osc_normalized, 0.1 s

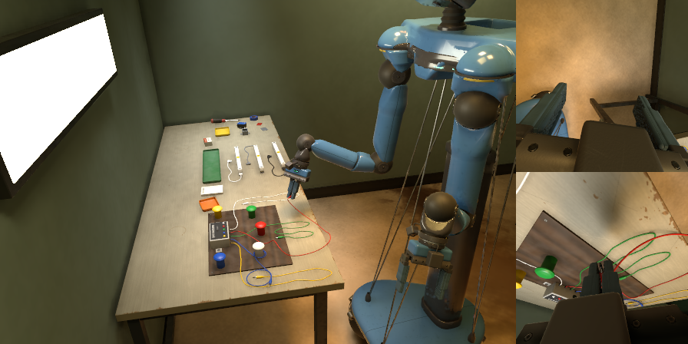R 479 -254 862, 36 19 -91, -75 64 -16, 7. L 339 431 939, 31 26 -91, 93 -27 24, 94. Base. Camera 856 1098 1706, -16 -87 -46, -97 22 -7

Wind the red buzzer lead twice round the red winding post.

[0.104, 0.030, -0.063, 0.003, 0.044, -0.149, 1.00, 0.000, 0.000, 0.000, 0.000, 0.000, 0.000, -1.00, 0.000, 0.000, 0.000]
